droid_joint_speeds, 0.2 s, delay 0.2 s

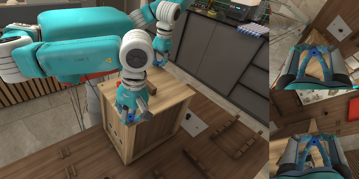R joints 103 28 -69 62 98 -101 -156, 535 -62 292, 0 -1 -100, -84 -55 1, 20, tips 0 -17 122, 18 0 123, 0 16 122, -16 0 122. L joints 133 72 -107 129 -56 73 156, 330 207 291, 0 0 -100, 7 100 0, 20, tips 0 17 122, 17 0 123, 0 -16 122, -16 0 122. Torso joints 377. Base. Camera 769 -221 650, -61 43 -66, 52 85 7

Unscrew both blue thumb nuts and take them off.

[0.00, 0.00, 0.00, 0.00, 0.00, -0.01, 0.00, 0.96, 0.000, 0.000, 0.000, 0.000, 0.000, 0.000, 0.000, 0.000, 0.000, 0.000, 0.000, 0.000, 0.01, 0.01, 0.00, 0.00, 0.01, 0.01, 0.00, 0.96, 0.000, 0.000, 0.000, 0.000, 0.000, 0.000, 0.000, 0.000, 0.000, 0.000, 0.000, 0.000, 0.000, 0.000, 0.000, 0.00]
